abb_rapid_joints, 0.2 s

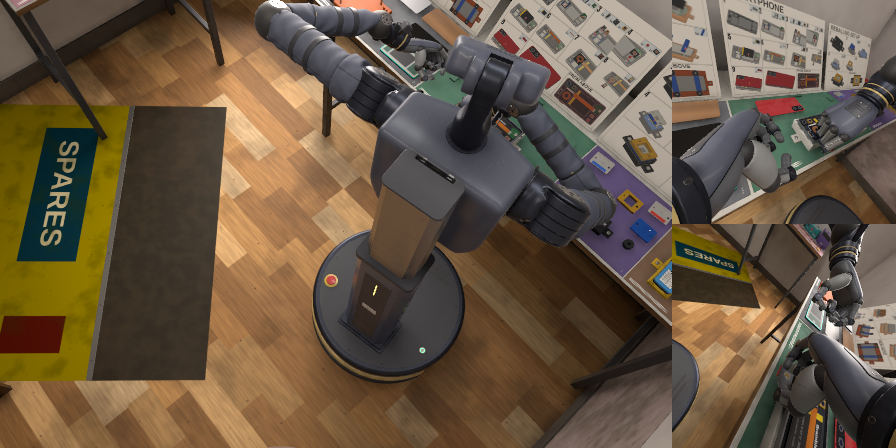R joints 44 18 -67 115 53 -73 -3, 362 87 824, 1 2 -100, 11 99 2, 3, tips 17 33 106, 18 59 107, 6 44 69, -10 41 62, -21 40 56. L joints 43 84 -69 116 140 -31 -17, 399 218 881, -28 -72 -63, -93 37 0, 9, tips 18 -30 107, 18 -64 108, 6 -43 74, -10 -40 66, -21 -39 60. Torso joints 642. Base. Camera -596 -141 2164, 33 22 -92, 62 -79 4
T_ROB_R: MoveAbsJ [44.3,18.1,-66.6,115.2,52.9,-72.6,-3.1], vmax, fine, tool0;
T_ROB_R: g_MoveTo 3.4;
T_ROB_R: Set_thumb [17.3,33.2,106.1];
T_ROB_R: Set_index [18.2,59.5,107.5];
T_ROB_R: Set_middle [6.4,43.7,69.1];
T_ROB_R: Set_ring [-9.6,40.7,61.7];
T_ROB_R: Set_little [-20.9,40.4,55.6];
T_ROB_L: MoveAbsJ [42.9,83.9,-68.9,116.0,139.7,-31.2,-16.9], vmax, fine, tool0;
T_ROB_L: g_MoveTo 8.8;
T_ROB_L: Set_thumb [17.8,-29.8,106.6];
T_ROB_L: Set_index [17.6,-64.4,107.9];
T_ROB_L: Set_middle [5.8,-43.0,74.3];
T_ROB_L: Set_ring [-10.1,-40.4,65.9];
T_ROB_L: Set_little [-21.0,-39.4,59.7];
Set_torso [641.7];
Set_base [0.0,0.0,0.0];

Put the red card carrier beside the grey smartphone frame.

T_ROB_R: MoveAbsJ [44.4,18.2,-66.4,115.0,53.1,-72.6,-3.3], vmax, fine, tool0;
T_ROB_R: g_MoveTo 1.8;
T_ROB_R: Set_thumb [17.1,34.0,105.4];
T_ROB_R: Set_index [18.1,58.3,107.0];
T_ROB_R: Set_middle [6.3,43.7,69.6];
T_ROB_R: Set_ring [-9.7,41.0,62.4];
T_ROB_R: Set_little [-20.6,40.5,55.6];
T_ROB_L: g_MoveTo 8.5;
T_ROB_L: Set_thumb [17.8,-29.7,106.7];
T_ROB_L: Set_index [17.5,-64.1,107.7];
T_ROB_L: Set_middle [5.8,-43.1,74.5];
T_ROB_L: Set_ring [-10.1,-40.3,65.7];
T_ROB_L: Set_little [-21.4,-39.5,59.0];
